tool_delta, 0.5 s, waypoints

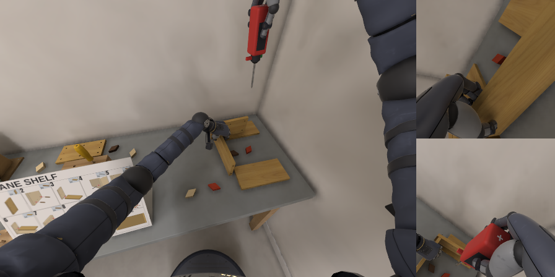R 140 94 487, 0 100 0, -30 0 95, 35, tips 17 25 124, 22 75 126, 6 75 125, -12 63 120, -28 71 109. L 61 574 532, -7 93 36, -98 0 -19, 27, tips 14 -26 124, 21 -67 126, 4 -68 126, -13 -68 121, -27 -70 109. Base. Head 0 47. Camera 673, 0 73 68, 100 0 0

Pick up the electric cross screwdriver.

R500499498500500500484t506552470i497463486m499480493r500498499l500500500 L501500504499502498499t500500500i500500500m500500500r500500500l500500500 B500500500
